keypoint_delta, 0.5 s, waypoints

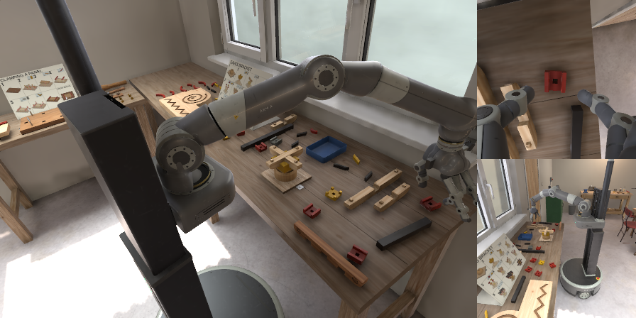R 560 675 667, 7 100 1, 31 -2 -95, 66, tips 0 -46 176, 30 125 157, 0 43 178, -30 125 157. Base. Camera 754, -7 58 81, 99 11 0

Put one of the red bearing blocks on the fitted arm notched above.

R502507500505500496502500505t500502500i500500500m500498500r500499501 B500500500
